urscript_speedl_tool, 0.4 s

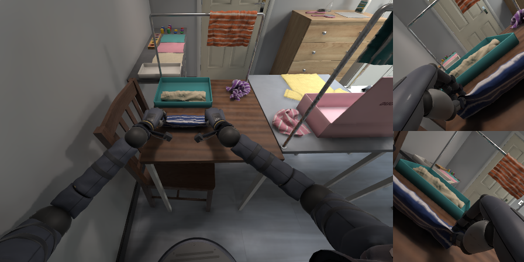R 49 506 519, -14 83 53, -20 -55 81, 0, tips 14 36 124, 17 51 125, 3 49 127, -12 47 121, -27 49 109. L -156 505 518, 9 84 54, -14 55 -82, 0, tips 16 -44 122, 22 -57 125, 4 -54 124, -12 -48 121, -28 -53 109. Base. Head -4 48. Camera 1346, 0 74 67, 100 0 0

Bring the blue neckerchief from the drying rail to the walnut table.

speedl(in_tool([0.012, -0.069, 0.018, -0.05, -0.01, -0.01]), a=5) # right
rq_move(255) # right
set_thumb([0.000, 0.000, 0.000]) # right
set_index([0.000, 0.000, 0.000]) # right
set_middle([0.000, 0.000, 0.000]) # right
set_ring([0.000, 0.000, 0.000]) # right
set_little([0.000, 0.000, 0.000]) # right
speedl(in_tool([0.008, 0.070, 0.016, 0.05, -0.01, 0.00]), a=5) # left
rq_move(255) # left
set_thumb([0.000, 0.000, 0.000]) # left
set_index([0.000, 0.000, 0.000]) # left
set_middle([0.000, 0.000, 0.000]) # left
set_ring([0.000, 0.000, 0.000]) # left
set_little([0.000, 0.000, 0.000]) # left
set_base([0.000, 0.000, 0.000])
set_head([0.00, 0.00])
